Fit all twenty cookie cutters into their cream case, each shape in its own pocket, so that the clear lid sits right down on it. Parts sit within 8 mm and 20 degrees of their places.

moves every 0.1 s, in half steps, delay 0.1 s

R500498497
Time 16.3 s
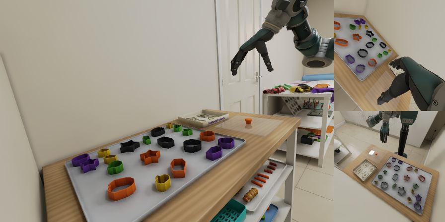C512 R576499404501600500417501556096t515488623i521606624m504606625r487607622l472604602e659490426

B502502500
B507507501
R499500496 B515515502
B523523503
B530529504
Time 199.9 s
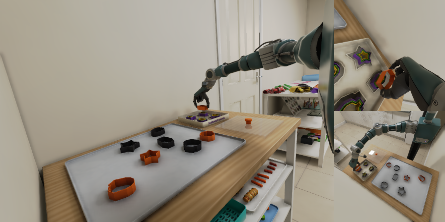C512 R551548507515598517423501564044t515507625i515586625m506545562r490543556l478542551e606486416

R499514496
R499510494
R501504494e494498499
hold
hold
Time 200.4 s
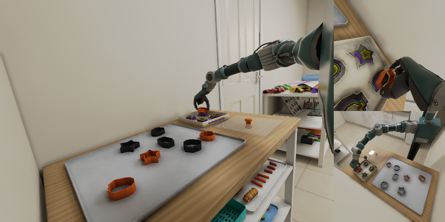C512 R551551507515597517423501564044t516507625i515586625m506545562r490543556l478542551e605487416

R499498496
hold
hold
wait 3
R502496492
hold
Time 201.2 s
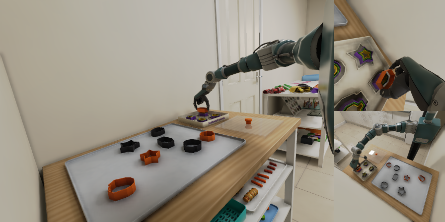C512 R551551507515597517423501564044t516507625i515586625m506545562r490543556l478542551e605487416

Rt500512499
hold
R499496496
hold
R501500496502502498500
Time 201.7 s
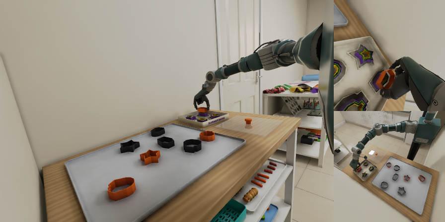C512 R551551507515597517423501564043t516507624i515587625m506545562r490543556l478542551e605487416

R500504498504504499500
R500506498
R501508496502502500500
R501508496
R501508494
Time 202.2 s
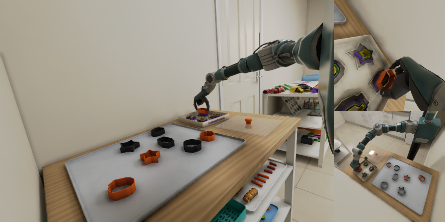C512 R551553507515597518425499566043t515507624i515587625m506545562r490543556l478542551e605487416

R501508494
R501508496500502498500
R499508496
R497508495500502500500
R499506494
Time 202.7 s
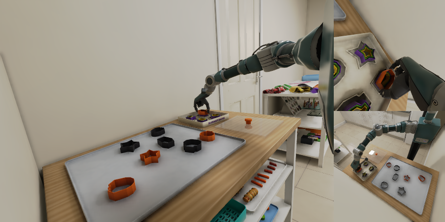C512 R551556507516597518425500566043t515507624i515587625m506545562r490543556l478542551e604488416

R501506496
R501508496
R501508496
R501506494
R499502494
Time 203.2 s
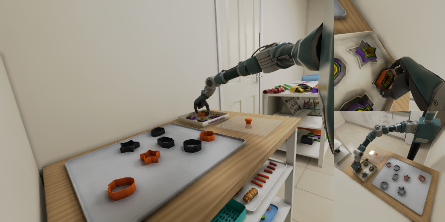C512 R551559508516597518426500567043t515507624i515587625m506545562r490543556l478542551e604489416

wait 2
R501498496
hold
Rt500509500i500491500
Rt500503500i500497500
Rt500499500i500501500
Rt500499500i500501500
Rt500498500i500502500
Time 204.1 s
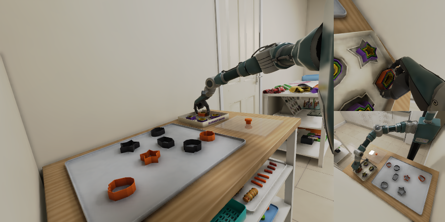C512 R551559507516597518426500567045t515506624i515588625m506545562r490543556l478542551e604489416

Rt500498500i500502500
Rt500497500i500503500
Rm500499503r500498502l500499502
Rt500498500m500498507r500499504l500499503
Rm500499508r500498507l501497504
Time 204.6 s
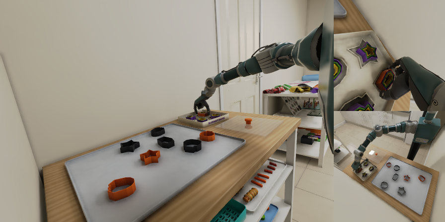C512 R551559507516597518426500567050t515503624i515591625m506545563r490543556l478541551e604489416

R501494494m500499507l501499505
R501482494m500500505r500500504
R499468494r500500502l500500503
R496454489r500500502
R490446478500502500500m500500501l500500502
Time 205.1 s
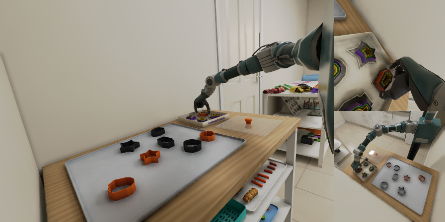C512 R551556507516597518426500567050t515502624i515591625m506543573r490541564l478539557e605488416

R479454453500506502500r500500502
R464470427500508502500r500499501e531472490
R450486402499510504500e533484490
R441494386499512504500e528496491
R438498382499512506500
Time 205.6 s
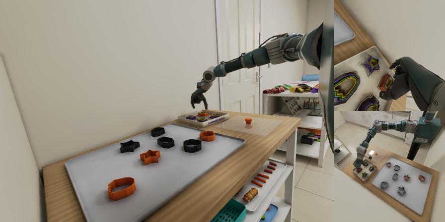C512 R543547493515597517429499571050t515502624i515591625m506543574r490540566l478539559e613482414

R435498379497512505500
R437500379497514504500
R435498379497514504500
R436500381497514505500e464488509
R436500381497512505500e451484511
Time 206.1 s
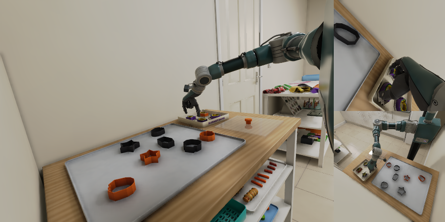C512 R525547461513598514438497579050t515502624i515591625m506543574r490540566l478539559e613482414

R436498381497512505500e443484511
R437498379497514504500e426488512
R438500382495514503500e417486508
R436500381495512505500e409488504
R438498382497512505500e402494499
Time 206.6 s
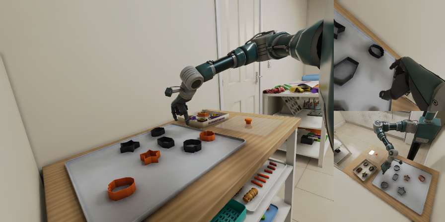C512 R507547429510599511448496586050t515502624i515591625m506543574r490540566l478539559e595477416

R438498382497514504500e393494493
R436500381497514504500e385494483
R436498381497512504500e385498475
R436498381495512503500e381496462
R436500383495512505500e385492452
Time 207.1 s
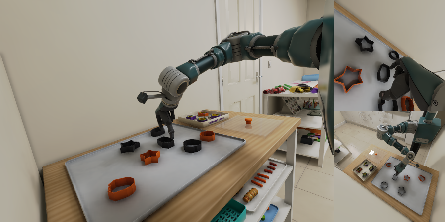C512 R490547397506600507459496591050t515502624i515591625m506543574r490540566l478539559e565476413

R436502383497512505500e387500443
R438506383497512505500e391516435
R438514383497512504500e396522428
R439520386495512503500e404528422
R444522395495510505500e419534425
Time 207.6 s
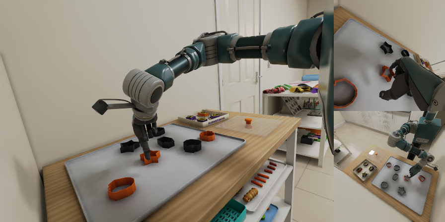C512 R472548366503600503470498595050t515502624i515591625m506543574r490540566l478539559e534477396

R453522411497508505500e439542437
R468516436497506504500e462550458
R481510462500504502500e478548475
R491502484500502502500e490536490
R497500493e496522497
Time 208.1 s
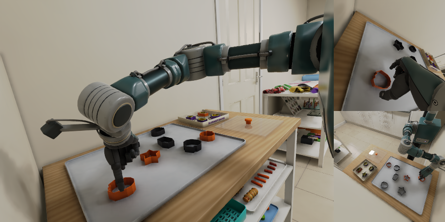C512 R461553345500600500478500597050t515502624i515591625m506543574r490540566l478539559e519488381

Re502510502
hold
hold
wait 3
R502500500
R502502500
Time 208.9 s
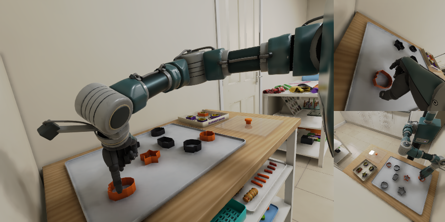C512 R460553345500600500478500597050t515502624i515591625m506543574r490540566l478539559e519491381

hold
hold
hold
R496510497500502500500t500505500i501495500
R495520497e499530496
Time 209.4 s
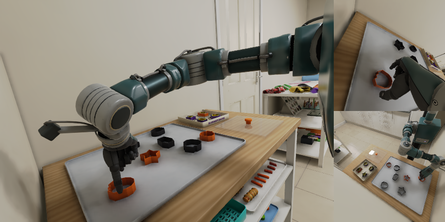C512 R460554345500600500478500598050t515502624i515591625m506543574r490540566l478539559e519491381

R495524495500502500500t500505500i500495500e497540493
R498522498t500505500i500495500e499532496
R500516498i500495500e502520500
R502506498t500504500i500495500
Rt500504500i500495500
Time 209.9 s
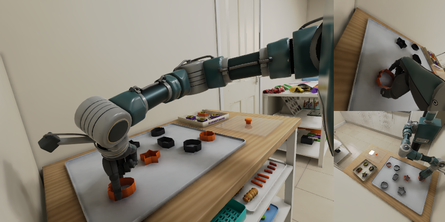C512 R459559345500600500479500598038t515510624i515583625m506543574r490540566l478539559e519498380

Rt500504500i500495500
Rt500503500i500495500
Rt499500500i500499500
Rt500505500i500495500m500500499r500500499
Rt501510499i501491499m500500497r500500497l501500498
R500498498t501512499i501489499
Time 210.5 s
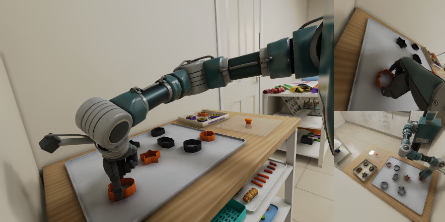C512 R459560345500600500479500598033t515512624i515578625m506543574r490540566l478539559e519498380

R500484498m500500497r500500497l501501497
R500468498t501513499i501487498m500500497r500500497
R504452503500498500500m500500497l500500498
R508446510500496500500m500500497r500500497l500500498e509454516
R519456526500488500500
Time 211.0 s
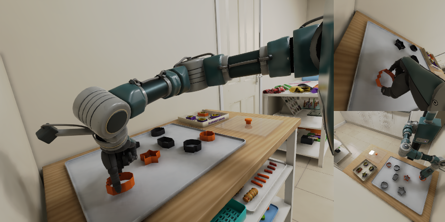C512 R459554345500600500479500598031t515514625i515577625m506543569r490540561l479540556e519495381

R535470548500478500500m500500497r500501497l500501498e544452554
R552486576500468500500e581462586
R564494597500460500500m500500497l500501498e611472600
R572500606500456498500m500501498r499501498l500501498
R574498607500454498500e654504594
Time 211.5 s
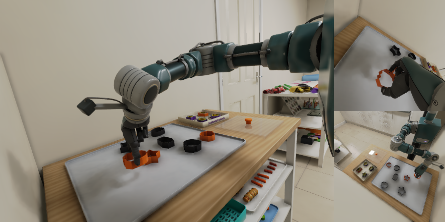C512 R470547361500600500456500590031t515514625i515577625m506543565r490541558l478541553e536484399

R575500605498454500500e666510576
R573500606500454500500m500501499r500502499e676504558
R571500606500454500500e673502535
R571498606500454500500e670504516
R573498606500452500500e660504497
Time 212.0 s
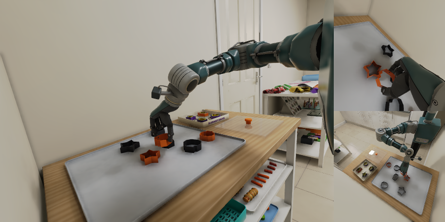C512 R490547391500600500423500563032t515514625i515577625m506545563r490543556l478542551e580485417

R572498608500452500500e642506486
R567498603500454500500e614510480
R564498600500456500500e588510479
R562500596502458500500e563508480
R563500594502458502500
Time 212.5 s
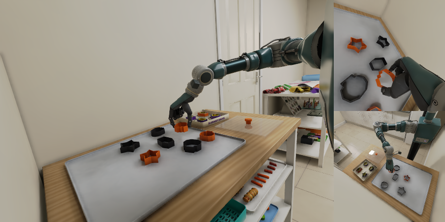C512 R509547420501600499403501526032t515514625i515577625m506545563r490543556l478542551e614487414

R565498595500456500500
R566498599500456500500
R565498601500454500500
R567500601502454500500
R563498594502456500500e456506518
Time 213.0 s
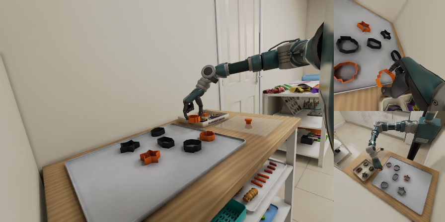C512 R527547448500600499401500487032t515514625i515577625m506545563r490543556l478542551e619489412

R555498582502462500500e443504519
R544498568500470500500e437502518
R533498549500478500500
R522498531502484498500
R512502513502492498500
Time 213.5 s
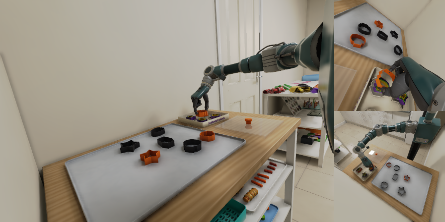C512 R541547469499600499410499456032t515514625i515577625m506545563r490543556l478542551e606490416

R505506503
R502510498
R501514496
R499516496
R499514496
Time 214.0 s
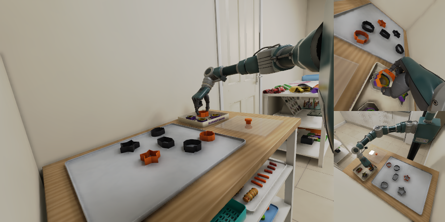C512 R542549471500600500412500453032t515514625i515577625m506545563r490543556l478542551e603492416

R501508496
R501502496
hold
hold
R501498496500498500500
hold
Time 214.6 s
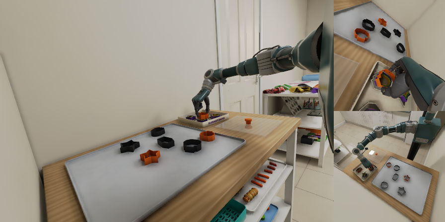C512 R542552471500600500412500453032t515514625i515577625m506545563r490543556l478542551e603493416

hold
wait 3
R499496494
Rt500513498
hold
hold
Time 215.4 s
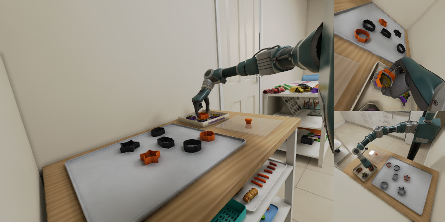C512 R542551470500600500412500452032t515514625i515577625m506545563r490543556l478542551e603493416

R498500498
R495502497502498500500
R495504497
R497506495
R499508496
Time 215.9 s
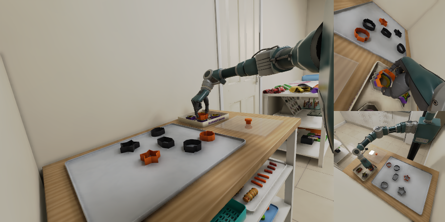C512 R541552471500600500412500452032t515514624i515577625m506545563r490543556l478542551e602493416

R501508496
R501508496
R501508496500502500500
R501508496
R501508496500502500500
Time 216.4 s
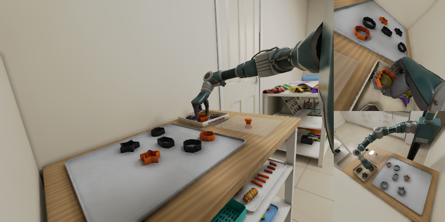C512 R541555471500600500412500452032t515514624i515577625m506545563r490543556l478542551e602494416

R500508498
R500508498
R501508496
R501508496
R501506496
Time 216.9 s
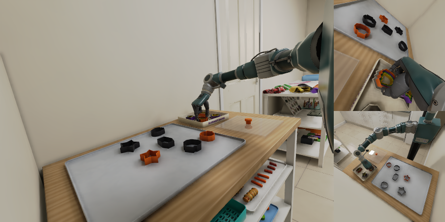C512 R541558471500600500412500453032t515514624i515577625m506545563r490543556l478542551e601495416

R501504496
R501502496
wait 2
Rt500510499i501490499
Rt500504500i500496500
Rt500499500i500501500
Rt500499500i500501500
Rt500498500i500502500
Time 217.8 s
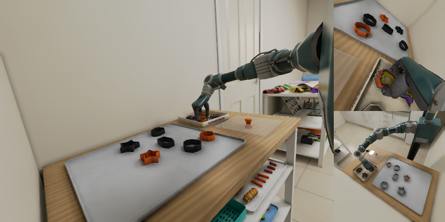C512 R542559471500600500412500453034t515513624i515578626m506545563r490543556l478542551e601496416

Rt500498500i500502500
Rt500496500i500503500
Rt500498500i500503500m500499503r500499502l500499501
Rm500499506r500496503l501498505
R499486496t500501500r500498506l500499503
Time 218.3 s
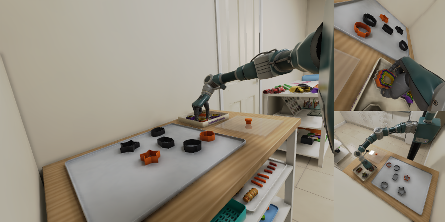C512 R542559471500600500412500453039t515509624i515582626m506545563r490543556l478542551e601496416

R499470494m500500506r500499504l501498503
R496454489500502500500m500500505r500500503l501498503
R491446482m500499505r500500502e515474497
R475454460500504500500r500500502l500500502
R458468436500506498500r500500502l500500502
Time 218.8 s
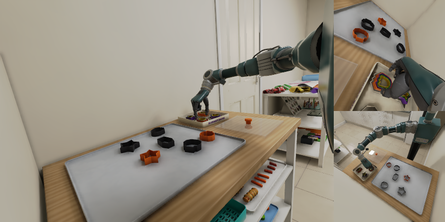C512 R540551469500600500411500454038t515510624i515583626m506544573r490540562l479538557e604492416

R442484413500508498500r500500502
R431494398502508500500r500500502
R424498389500510502500r500500502l500501501
R423498387500510502500
R423500387500510500500
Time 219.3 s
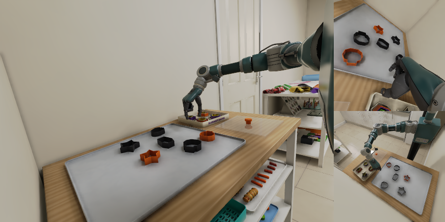C512 R524547447500600501408501460038t515510624i515583626m506543574r490540565l479539559e612490414

R424498389500510500500
R424498389498510500500
R424500389498510502500
R424502389500510502500
R424506389500510500500
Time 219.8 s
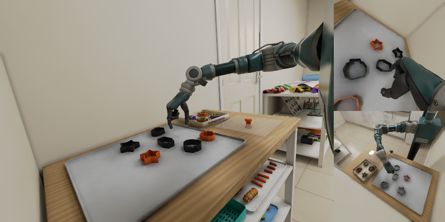C512 R503547418500600500405501469038t515510624i515583626m506543574r490540566l478539560e605490416

R424512389500512500500e411452505
R426518391500512500500e404446499
R434520403500510500500
R444524415498508500500
R459516439500506502500
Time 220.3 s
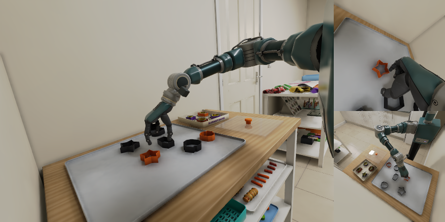C512 R482551389501600501403501478038t515510624i515583626m506543574r490540566l478539560e582482417

R475508460
R488504479500502500500
hold
hold
hold
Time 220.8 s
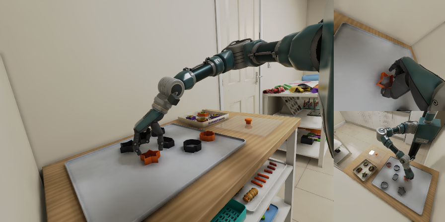C512 R476553380501600500402501481038t515510624i515583626m506543574r490540566l478539560e572483415

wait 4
R500500498
hold
hold
R500508498500500502500
R500516500
R500520500
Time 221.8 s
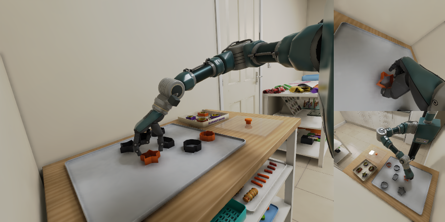C512 R476555380500600500402500481038t515510624i515583626m506543574r490540566l478539560e572483415

R498518498
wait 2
R500498498
hold
R500500498t500502500i500498500
R500504498t500505500i500496500
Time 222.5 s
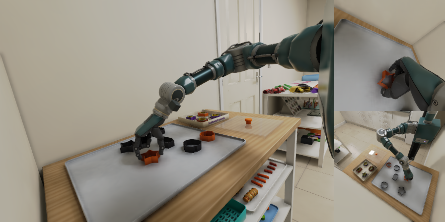C512 R476558380500600500402500481038t515510624i515583626m506543574r490540566l478539560e572485415

R500508498502502500500i500496500
R501506496t500504500i500495500
R501504496t500504500i500495500
Rt500504500i500494500
Rt500504500i500494500
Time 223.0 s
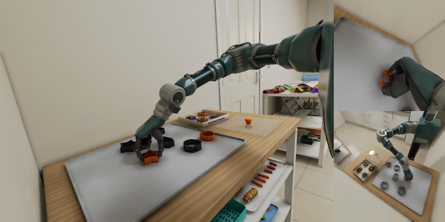C512 R476559381500600500402500481029t515516624i515577626m506543574r490540566l478539560e572486415

Rt500504500i500494500
Rt500502499i500497499
Rt501507499i501493498m500501499r500500498l501500499
Rt501511498i501489497m500500497r500500497l501500497
R501496496t501512498i501489498
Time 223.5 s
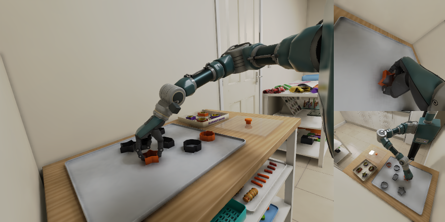C512 R476559381500600500402500481025t515518624i515572625m506543573r490540565l479539559e572486415

R501484496t501512498i501489498m500500497r500500497l501500497
R500468498m500500497r500500497
R502452500m500500497r500500497l500500498
R505444507500502500500m500500497r500500497l500500498
R515454527500506500500e528476502
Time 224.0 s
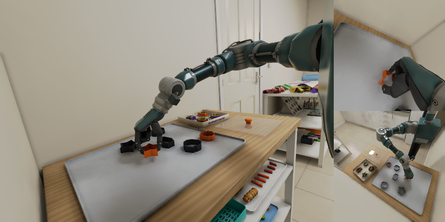C512 R476552381500600500402500482024t515519624i515572625m506543568r490540561l479539555e573484416

R524470552500512500500m500500497r500501497l500501498
R537486579500518500500
R547496601500524500500m500500497l500501498
R553500613500528500500e571508502
R554500615500528498500m500501498r499501499l500501499e566506499
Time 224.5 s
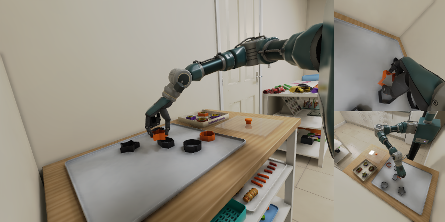C512 R485546401499600500400499497024t515519624i515572625m506543564r490541557l479541552e587481417

R553498615500526498500e562504496
R553500615500526500500
R552498617502528500500t500511498m500501500r500502499l500501499
R554498617502528498500
R554498617500528498500e527506495
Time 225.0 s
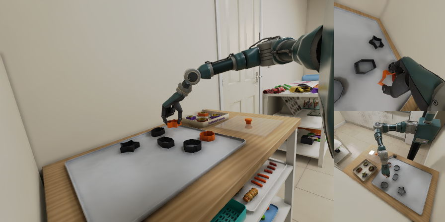C512 R500546434500600500403500523025t515519624i515572625m506545563r490542556l478542551e603484416

R554500617500528500500e521506496
R554498617502528500500e515504497
R554500615502528500500e502504500
R551498612502526500500
R548498607502524500500
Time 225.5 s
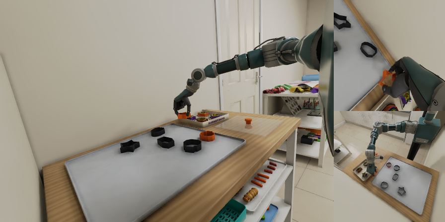C512 R515547466500600500412500547025t515519624i515572625m506545563r490543556l478542551e608485415

R544498595500522498500
R537498579500520498500
R527500558502516500500
R518502540502510500500
R512508521
